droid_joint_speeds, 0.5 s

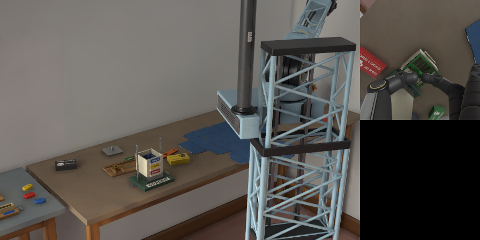R joints 41 64 19 85 -31 31 -85, 747 -368 68, 10 -2 -99, 21 98 0, 4, tips 0 -16 158, 30 122 159, 0 12 160, -30 122 159. Torso joints 629. Base. Camera -1707 789 1078, 90 -20 -38, -21 -98 0

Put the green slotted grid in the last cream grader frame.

[-0.01, 0.05, -0.01, -0.05, 0.00, 0.00, 0.01, 1.00, 0.000, 0.000, 0.000, 0.000, 0.000, 0.000, 0.000, 0.000, 0.000, 0.000, 0.000, 0.000, 0.000, 0.000, 0.000, 0.000]
